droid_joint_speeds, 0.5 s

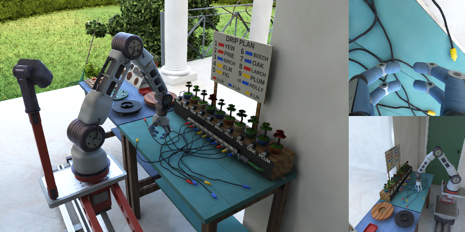R joints 78 31 120 13 32 -126, 403 -442 49, 10 7 -99, 79 60 12, 21, tips 19 -18 131, 18 19 131, -18 19 131, -18 -19 131. Torso joints 408. Base. Camera -831 299 915, 73 -50 -46, -56 -83 0

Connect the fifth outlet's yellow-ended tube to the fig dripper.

[-0.33, -0.08, 0.30, 0.20, -0.09, -0.47, 0.84, 0.000, 0.000, 0.000, 0.000, 0.000, 0.000, 0.000, 0.000, 0.000, 0.000, 0.000, 0.000, 0.000, 0.000, 0.000, 0.000]
